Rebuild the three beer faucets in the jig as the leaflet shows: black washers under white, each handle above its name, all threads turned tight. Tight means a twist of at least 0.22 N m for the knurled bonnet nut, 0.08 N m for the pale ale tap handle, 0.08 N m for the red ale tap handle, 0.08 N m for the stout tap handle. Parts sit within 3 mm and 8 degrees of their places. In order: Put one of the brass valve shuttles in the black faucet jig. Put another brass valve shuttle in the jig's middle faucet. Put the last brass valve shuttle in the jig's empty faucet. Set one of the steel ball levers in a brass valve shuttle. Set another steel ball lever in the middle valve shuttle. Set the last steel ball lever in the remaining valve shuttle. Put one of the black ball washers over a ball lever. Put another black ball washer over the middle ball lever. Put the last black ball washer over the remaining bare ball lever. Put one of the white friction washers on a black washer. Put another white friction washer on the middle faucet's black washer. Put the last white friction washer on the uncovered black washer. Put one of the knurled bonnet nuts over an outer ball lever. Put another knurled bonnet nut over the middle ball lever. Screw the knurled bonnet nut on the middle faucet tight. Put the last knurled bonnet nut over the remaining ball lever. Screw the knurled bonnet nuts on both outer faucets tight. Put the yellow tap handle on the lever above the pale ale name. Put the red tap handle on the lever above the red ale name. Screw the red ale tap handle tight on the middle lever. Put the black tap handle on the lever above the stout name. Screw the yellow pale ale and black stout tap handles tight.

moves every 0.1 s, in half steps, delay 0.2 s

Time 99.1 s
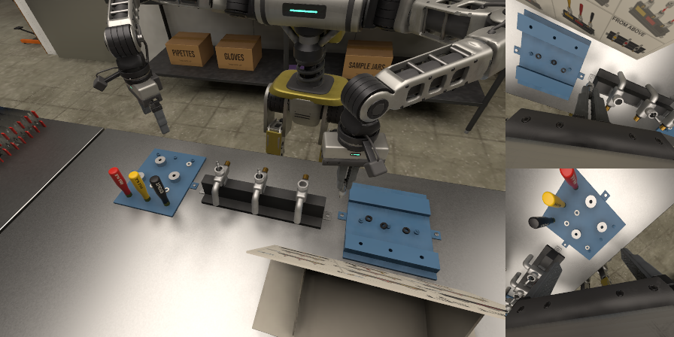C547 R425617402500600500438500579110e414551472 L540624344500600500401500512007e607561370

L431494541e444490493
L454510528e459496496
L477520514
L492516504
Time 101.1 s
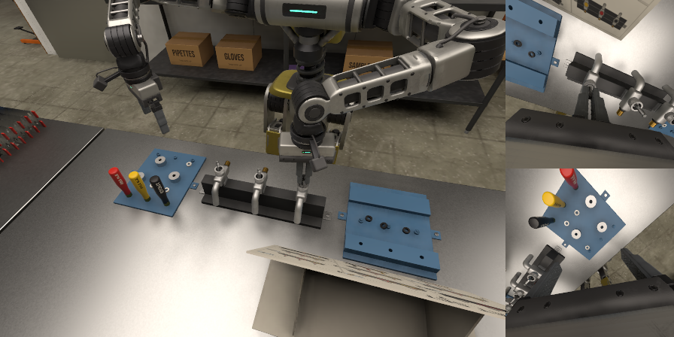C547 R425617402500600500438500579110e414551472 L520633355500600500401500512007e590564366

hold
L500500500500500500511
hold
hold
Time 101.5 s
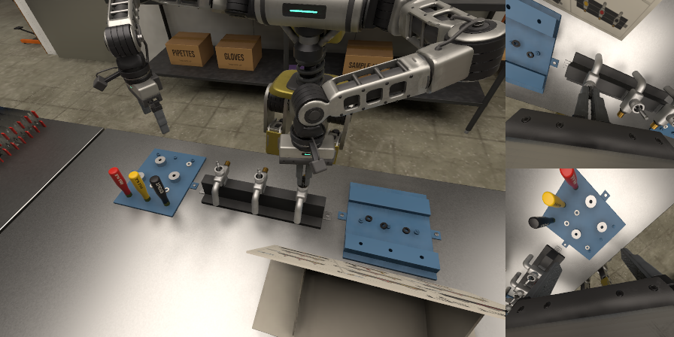C547 R425617402500600500438500579110e414551472 L520634355500600500401500512007e590564366

hold
L500490500
L500474500
L509460497500498500511
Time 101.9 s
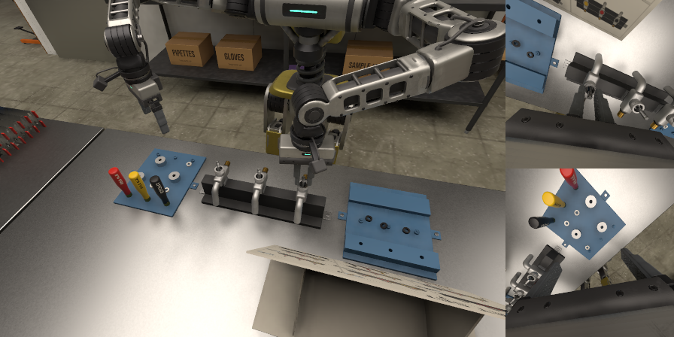C547 R425617402500600500438500579110e414551472 L520634355500600500401500512018e590564366

L528454490
L535460488497490497500
L530476490494476494500
L524490491492468493500
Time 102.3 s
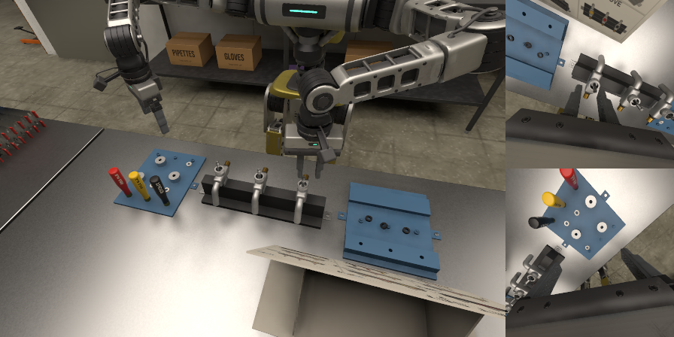C547 R425617402500600500438500579110e414551472 L524625354500600500401500510029e594561367

L524494491492466493500
L528496490492466493500e507482504
L530496490492466493500e509482505
L530494490492464493500e510492503
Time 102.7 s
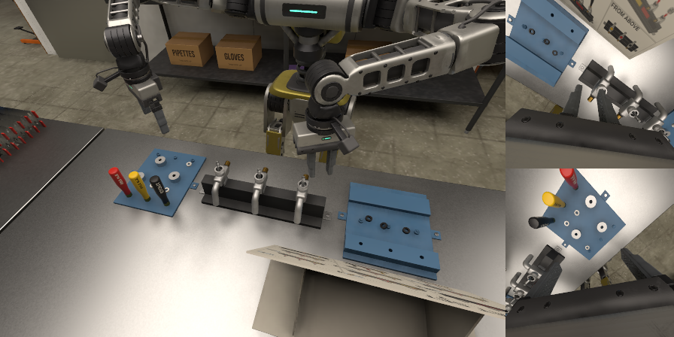C547 R425617402500600500438500579110e414551472 L530623352506600494401505487029e597558368

L533496489492464493500e511494504
L535498488492466493500
L537498488492466493500
L537496488492466493500
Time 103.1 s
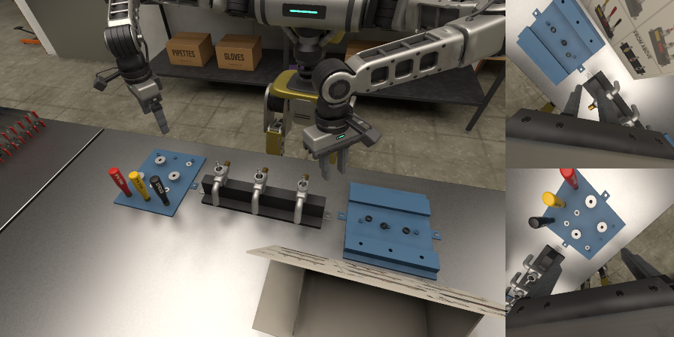C547 R425617402500600500438500579110e414551472 L537622349513599490408508461029e599556369

L537496488492466491500
L539498489492466491500
L537500488492466493500
L536502490492466493500
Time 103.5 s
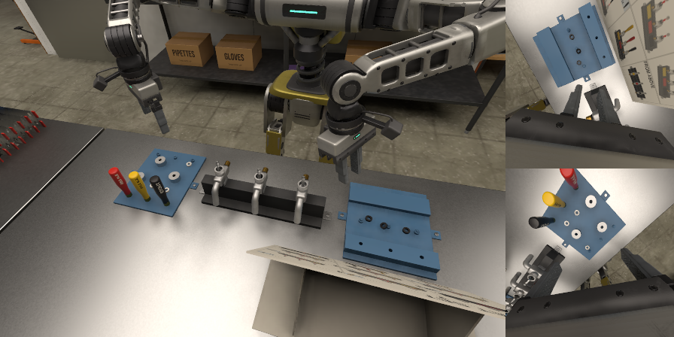C547 R425617402500600500438500579110e414551472 L545621347521597489422510438029e602555370

L535504490492466493500
L532506491492466493500
L530508490492466493500
L530510492492466493500
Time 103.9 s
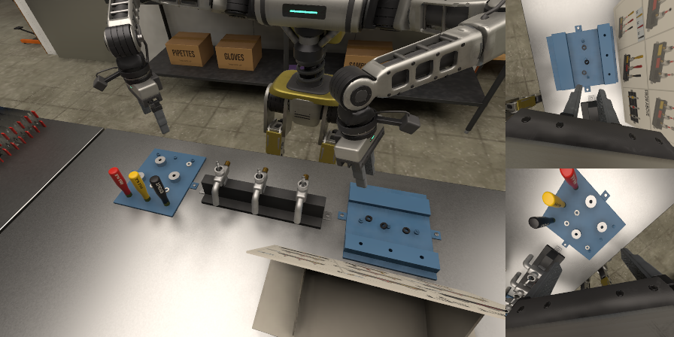C547 R425617402500600500438500579110e414551472 L553622345529595489441509419029e605555370

L530512492492466491500
L527516494492466491500
L525518495492466493500
L525520495492466493500
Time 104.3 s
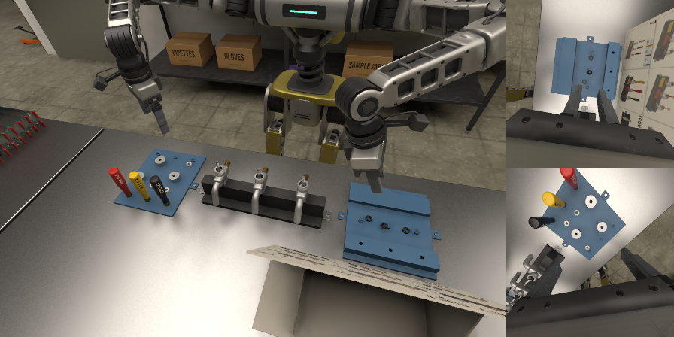C547 R425617402500600500438500579110e414551472 L559624343536593491462506408029e605556370

L525524493492468493500e497508497
L527544494493476496500e499512497
L530574490
L530592490
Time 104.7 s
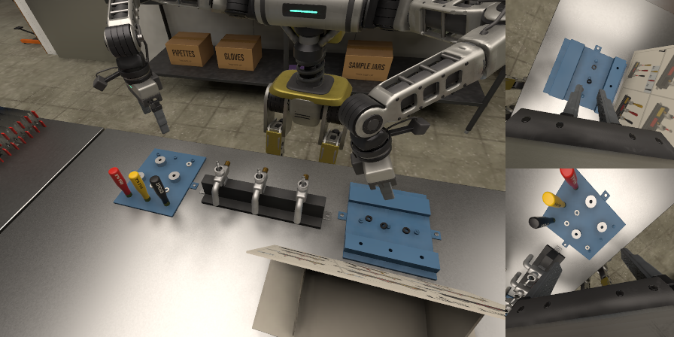C547 R425617402500600500438500579110e414551472 L565629342543590496489501401029e605558370

L521594494
L509580497
L503558499
L500532500
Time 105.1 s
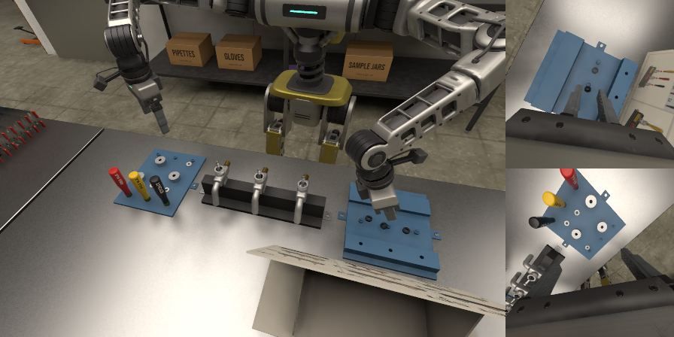C547 R425617402500600500438500579110e414551472 L570649340544590497491500400029e605566369

L500512500500500500500
L500502500
hold
hold
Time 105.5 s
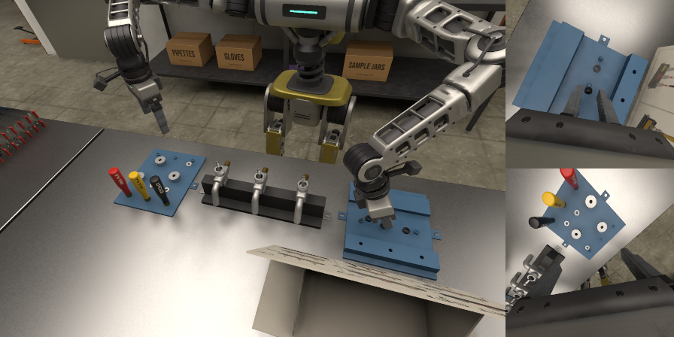C547 R425617402500600500438500579110e414551472 L570655340544590496491500400029e604570368

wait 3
L502518501
L502534501
L502536501
L501528498
L500516500
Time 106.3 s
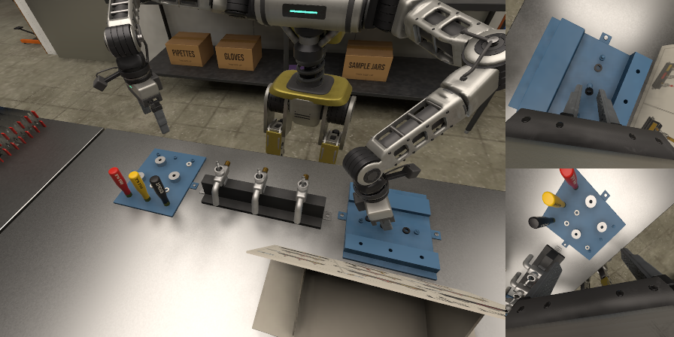C547 R425617402500600500438500579110e414551472 L571658340544590497491500400029e603572368

hold
hold
L500500500500502500471
hold
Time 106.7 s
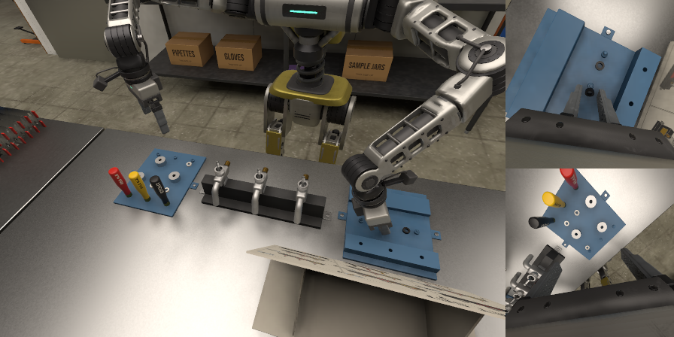C547 R425617402500600500438500579110e414551472 L571662340544590496491500400029e602574368

hold
hold
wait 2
L500482500
L496462501
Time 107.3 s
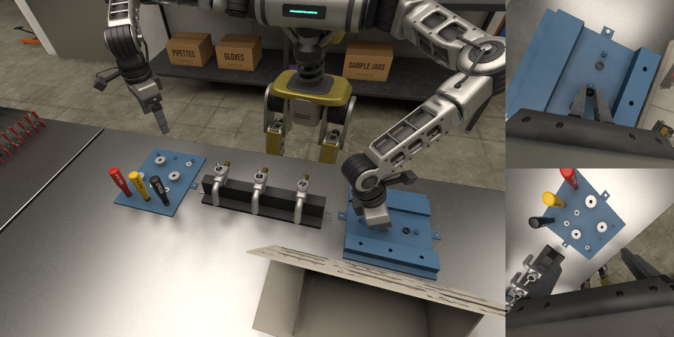C547 R425617402500600500438500579110e414551472 L571662340544590496490500400015e602574368

L482442505
L470430510
L465440510503510503500
L468462509508522507500e494472500
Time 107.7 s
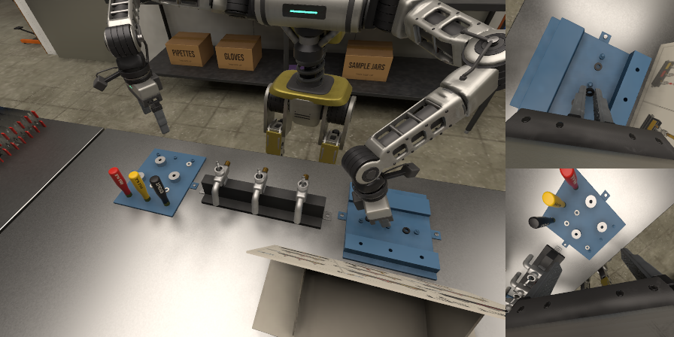C547 R425617402500600500438500579110e414551472 L569655341543590496490500400015e603570368

L473476506510528507500e496478501
L474480504512532508500e504492501
L475480507512532510500e508492502
L475482507512532510500
